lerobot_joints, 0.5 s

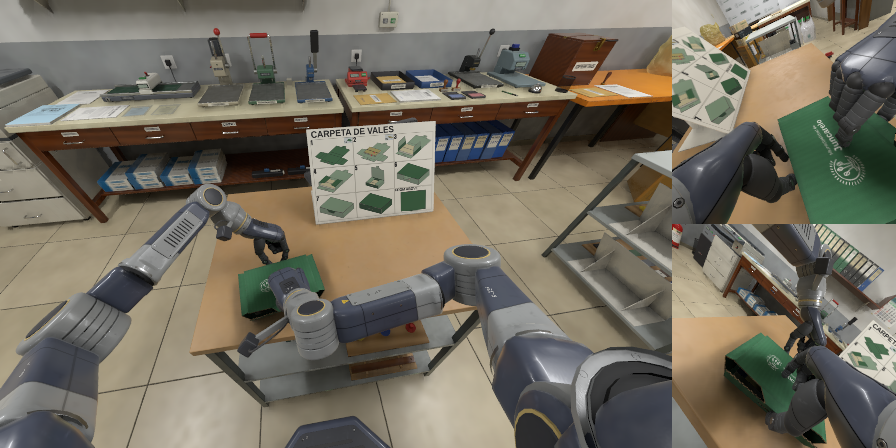R joints 15 62 -102 110 5 -79 83, 428 72 44, 28 11 -95, 89 34 30, 35, tips 16 10 125, 16 78 125, 6 44 74, -10 40 66, -22 39 60. L joints 27 66 -69 54 96 -80 -52, 548 94 31, -25 -6 -97, -24 97 0, 10, tips 15 -29 124, 15 -64 125, 7 -44 74, -10 -40 66, -22 -39 60. Torso joints 501. Base. Camera 114 -11 586, 70 -10 -70, -14 -99 0
{"right_j1.pos": 15.0, "right_j2.pos": 61.5, "right_j3.pos": -102.4, "right_j4.pos": 109.9, "right_j5.pos": 4.9, "right_j6.pos": -79.3, "right_j7.pos": 83.3, "right_grip.pos": 37, "right_thumb_x.pos": 15.5, "right_thumb_y.pos": 10.5, "right_thumb_z.pos": 124.6, "right_index_x.pos": 16.3, "right_index_y.pos": 78.3, "right_index_z.pos": 124.7, "right_middle_x.pos": 6.2, "right_middle_y.pos": 43.6, "right_middle_z.pos": 74.5, "right_ring_x.pos": -10.0, "right_ring_y.pos": 40.4, "right_ring_z.pos": 66.2, "right_little_x.pos": -21.5, "right_little_y.pos": 39.0, "right_little_z.pos": 59.5, "left_j1.pos": 26.6, "left_j2.pos": 65.7, "left_j3.pos": -68.7, "left_j4.pos": 53.8, "left_j5.pos": 95.9, "left_j6.pos": -80.4, "left_j7.pos": -51.8, "left_grip.pos": 10, "left_thumb_x.pos": 15.1, "left_thumb_y.pos": -29.2, "left_thumb_z.pos": 124.5, "left_index_x.pos": 15.3, "left_index_y.pos": -64.1, "left_index_z.pos": 124.9, "left_middle_x.pos": 6.5, "left_middle_y.pos": -43.7, "left_middle_z.pos": 74.1, "left_ring_x.pos": -9.9, "left_ring_y.pos": -39.9, "left_ring_z.pos": 65.6, "left_little_x.pos": -21.6, "left_little_y.pos": -38.8, "left_little_z.pos": 59.6, "t1.pos": 501.3, "forward.pos": 0.0, "left.pos": 0.0, "turn_left.pos": 0.0}

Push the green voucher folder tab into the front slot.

{"right_j1.pos": 15.0, "right_j2.pos": 61.6, "right_j3.pos": -102.4, "right_j4.pos": 109.7, "right_j5.pos": 5.2, "right_j6.pos": -79.1, "right_j7.pos": 83.1, "right_grip.pos": 35, "right_thumb_x.pos": 15.8, "right_thumb_y.pos": 14.2, "right_thumb_z.pos": 123.6, "right_index_x.pos": 15.1, "right_index_y.pos": 81.4, "right_index_z.pos": 125.3, "right_middle_x.pos": 6.2, "right_middle_y.pos": 43.6, "right_middle_z.pos": 74.5, "right_ring_x.pos": -10.0, "right_ring_y.pos": 40.3, "right_ring_z.pos": 66.4, "right_little_x.pos": -21.4, "right_little_y.pos": 39.0, "right_little_z.pos": 59.8, "left_j1.pos": 26.6, "left_j2.pos": 65.7, "left_j3.pos": -68.7, "left_j4.pos": 53.8, "left_j5.pos": 95.9, "left_j6.pos": -80.4, "left_j7.pos": -51.8, "left_grip.pos": 10, "left_thumb_x.pos": 15.7, "left_thumb_y.pos": -29.6, "left_thumb_z.pos": 124.5, "left_index_x.pos": 15.1, "left_index_y.pos": -64.5, "left_index_z.pos": 124.9, "left_middle_x.pos": 6.5, "left_middle_y.pos": -43.6, "left_middle_z.pos": 74.1, "left_ring_x.pos": -9.9, "left_ring_y.pos": -40.0, "left_ring_z.pos": 66.1, "left_little_x.pos": -21.2, "left_little_y.pos": -38.9, "left_little_z.pos": 59.7, "t1.pos": 501.2, "forward.pos": -0.1, "left.pos": 0.1, "turn_left.pos": 0.0}
